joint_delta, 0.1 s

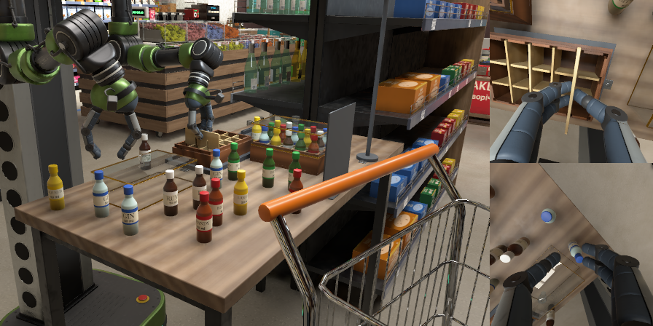R joints 22 -5 116 27 -93 124, 422 -323 1004, -12 -10 -99, -76 -63 16, 32, tips 0 -25 146, 12 24 147, -12 24 147. L joints -11 -8 106 33 -93 95, 412 114 935, 7 11 -99, -14 -98 -12, 0, tips 0 9 144, 12 -5 146, -12 -6 146. Torso joints 788. Base. Camera 1004 -1033 1283, -35 88 -32, 93 37 3

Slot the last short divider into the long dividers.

R500500499500500500501t500500500i500501500m500501500 L500493462500547470501t500479489i500519490m500518490 B500500500
